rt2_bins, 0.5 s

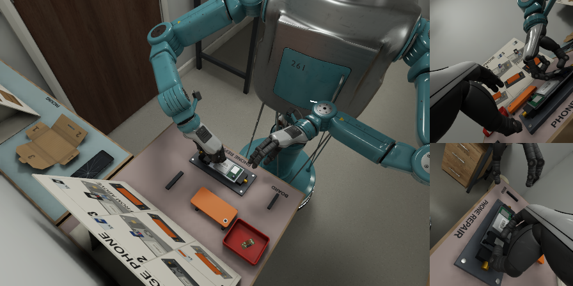R 459 -169 28, -4 1 -100, 20 98 0, 9, tips 18 30 107, 18 62 108, 6 45 65. L 430 -22 80, 61 -30 -73, -66 32 -68, 72, tips 15 -3 124, 21 -90 125, 4 -90 126. Base. Camera 858 45 739, -52 -26 -81, -48 88 2

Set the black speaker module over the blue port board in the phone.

0 128 128 126 128 128 128 255 128 128 128 127 129 128 128 128 128 128 128 128 128 128 128 63 128 128 128 128 128 128 128 128 128 128 128 128
